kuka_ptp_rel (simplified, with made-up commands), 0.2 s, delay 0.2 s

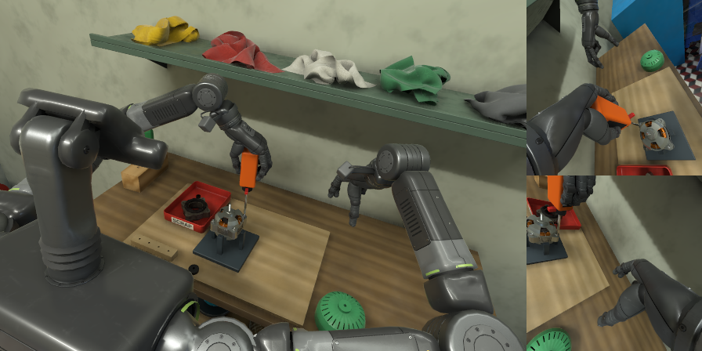R joints 119 69 -84 98 103 -77 -3, 498 -323 254, 0 0 -100, 82 57 0, 91, tips 15 -6 124, 23 100 126, 6 100 125, -10 41 66, -22 39 60. L joints 107 14 -65 85 95 -81 -1, 477 -71 279, 4 3 -100, -26 97 1, 36, tips 6 -24 123, 22 -75 125, 5 -74 126, -13 -73 122, -28 -72 109. Torso joints 201. Base. Camera -126 -300 711, 79 24 -56, 36 -93 11

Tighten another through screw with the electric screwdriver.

R: GRIP(91.4)
L: GRIP(21.2)
